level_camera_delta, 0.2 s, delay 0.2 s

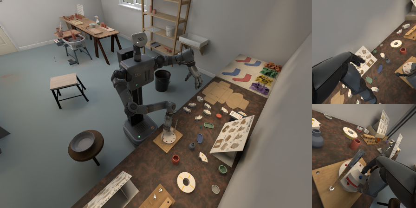R 151 1021 669, 1 100 -1, -29 -1 -96, 15, tips 16 24 123, 25 67 125, 6 45 63, -14 43 56. L 307 620 832, 0 100 0, -63 0 77, 96, tips 17 13 122, 29 -106 123, 6 -107 125, -18 -107 121. Base. Camera 1859, 3 72 69, 100 -4 0

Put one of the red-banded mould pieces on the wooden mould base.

R503503503497493501485t505521494i498478492m500500501r500500500 L500500500 B500500500
